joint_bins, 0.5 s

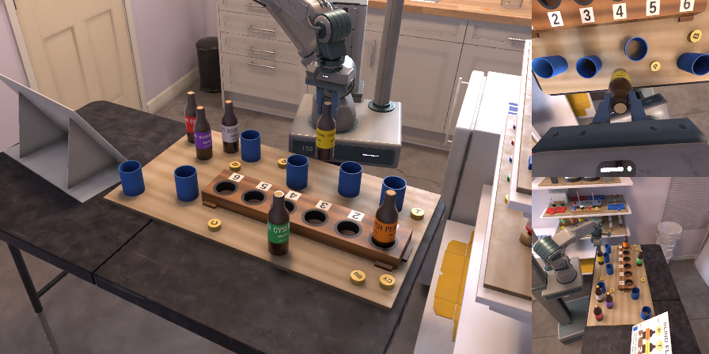R joints -92 -41 -61 128 -36 78 64, 353 3 220, -1 0 -100, -29 -96 0, 27. Torso joints 547. Base. Camera 1541 107 851, -79 -18 -58, -22 98 -1

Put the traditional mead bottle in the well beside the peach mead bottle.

43 146 53 57 128 137 112 1 128 128 128 128
